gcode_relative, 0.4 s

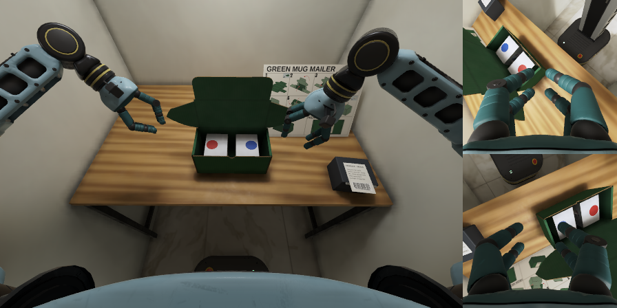R 440 -183 1037, -1 28 -96, 37 89 26, 51, tips 18 -33 131, 19 35 131, -19 35 131, -19 -35 131. L 466 210 1054, -15 -58 -80, -69 64 -33, 16, tips 19 16 131, 19 -16 131, -19 -16 131, -19 16 131. Base. Head 0 54. Camera 127 0 1385, 58 0 -81, 0 -100 0

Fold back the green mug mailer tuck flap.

T1 G91 G1 X39.3 Y-4.5 Z15.5 A11.5 B13.1 C-11.2 S20.7
T1 M100 (thumb) 0.0 7.8 0.1
T1 M100 (index) 0.0 -13.5 0.1
T1 M100 (middle) 0.0 -13.6 0.2
T1 M100 (ring) 0.0 13.6 0.2
T2 G91 G1 X53.3 Y-24.0 Z12.5 A-11.7 B13.7 C11.9 S15.4
